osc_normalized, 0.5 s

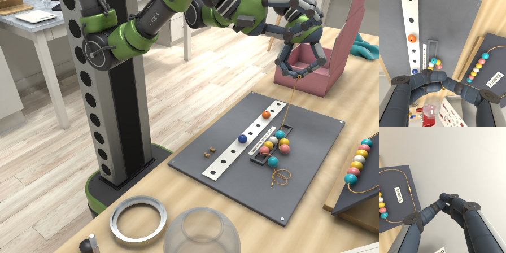R 640 -116 348, 96 26 0, 5 -17 98, 0, tips 0 -3 146, 12 3 147, -12 3 147. L 605 11 164, 23 -30 -93, 97 10 21, 0, tips 0 7 129, 12 -3 128, -12 -9 131. Base. Camera 805 -717 523, -49 65 -59, 80 60 0

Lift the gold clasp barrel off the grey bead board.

[0.000, 0.000, 0.000, 0.000, 0.000, 0.000, 1.00, 0.000, -0.095, 0.032, 0.000, 0.081, 0.026, 0.000, 0.078, 0.027, 0.000, 0.000, 0.000, 0.000, 0.000, 0.000, 1.00, 0.000, 0.000, 0.000, 0.000, 0.000, 0.000, 0.000, 0.000, 0.000, 0.000, 0.000, 0.000]
